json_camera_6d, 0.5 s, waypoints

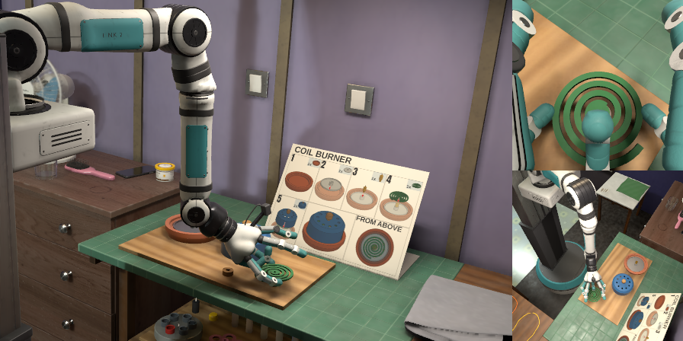R 52 233 1426, 76 58 29, -43 79 -44, 94, tips 0 -90 147, 86 -28 147, 32 44 147, 13 -17 93, -51 -17 147. Camera 693, 7 -96 -29
{"arm": {"position": [0.052, 0.233, 1.426], "rotation": [0.480, -0.209, -0.852, -0.430, 0.791, -0.436], "gripper": 0.094, "thumb": [0.000, -0.090, 0.147], "index": [0.086, -0.028, 0.147], "middle": [0.032, 0.044, 0.147], "ring": [0.013, -0.017, 0.093], "little": [-0.051, -0.017, 0.147]}}

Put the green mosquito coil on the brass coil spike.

{"arm": {"position": [0.043, 0.175, 1.425], "rotation": [0.477, -0.216, -0.852, -0.426, 0.792, -0.439], "gripper": 0.092, "thumb": [0.000, -0.090, 0.147], "index": [0.085, -0.028, 0.147], "middle": [0.029, 0.041, 0.146], "ring": [0.013, -0.017, 0.093], "little": [-0.047, -0.015, 0.147]}}
